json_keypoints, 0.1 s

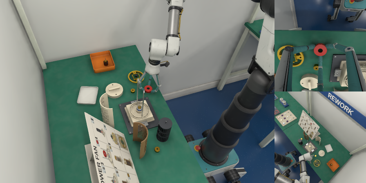R 380 -318 13, 9 1 -100, 45 89 4, 40, tips 0 -26 199, 23 13 199, -23 14 199. Base. Camera 701 428 979, -20 -60 -78, -96 29 3
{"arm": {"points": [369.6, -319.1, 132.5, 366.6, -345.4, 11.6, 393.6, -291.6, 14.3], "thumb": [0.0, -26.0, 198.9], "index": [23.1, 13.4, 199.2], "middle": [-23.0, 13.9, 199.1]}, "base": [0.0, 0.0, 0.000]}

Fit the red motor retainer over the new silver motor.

{"arm": {"points": [369.5, -319.2, 140.2, 369.9, -338.9, 19.6, 390.3, -298.2, 21.7], "thumb": [0.0, -13.3, 195.1], "index": [6.2, 3.5, 194.4], "middle": [-5.4, 3.6, 193.6]}, "base": [0.0, 0.1, 0.000]}
